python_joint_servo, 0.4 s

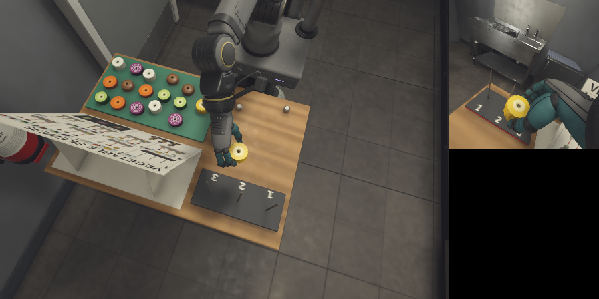R joints 0 20 -5 81 32 46 -11, 596 56 191, 0 39 -92, 100 -1 -1, 37, tips 13 12 104, 17 63 105, 3 60 105. Torso joints 448. Base. Camera 771 81 690, -33 -10 -94, -32 95 1
arm.servo_j([-0.007, 0.345, -0.093, 1.412, 0.554, 0.799, -0.194])
arm.gripper.move(0.037)
arm.move_thumb(0.013, 0.012, 0.104)
arm.move_index(0.017, 0.063, 0.105)
arm.move_middle(0.003, 0.060, 0.105)
torso.move(0.448)
base.move(0.000, 0.000, 0.000)

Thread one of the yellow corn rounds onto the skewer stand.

arm.servo_j([-0.366, 0.450, -0.290, 1.257, 0.172, 0.708, 0.550])
arm.gripper.move(0.022)
arm.move_thumb(0.014, 0.026, 0.102)
arm.move_index(0.018, 0.054, 0.104)
arm.move_middle(0.003, 0.055, 0.104)
